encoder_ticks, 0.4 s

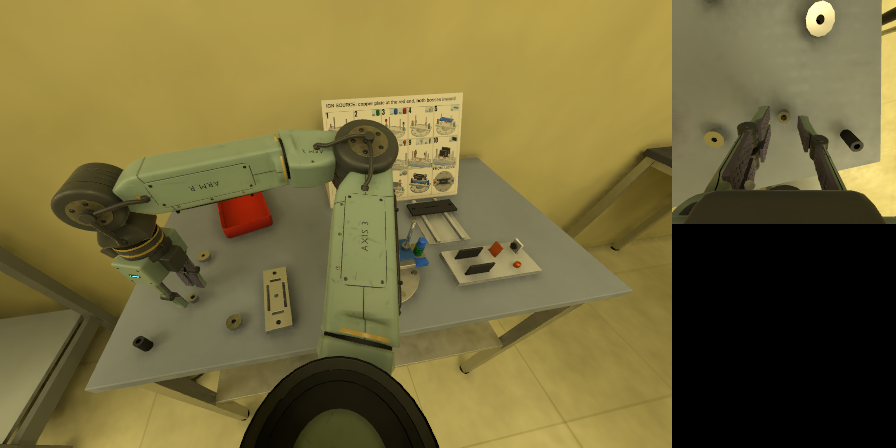R joints 11 109 -81 121 -69 88 28, 465 319 891, 0 0 -100, -99 11 0, 36. Torso joints 597. Base. Head 2 45. Camera 237 2 1328, 70 2 -71, 3 -100 0
2169,3287,1129,3421,1263,3049,2364,36,597,0,0,2048,2068,2565

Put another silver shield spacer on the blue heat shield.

2166,3274,1101,3434,1236,3029,2372,36,597,0,0,2048,2068,2565
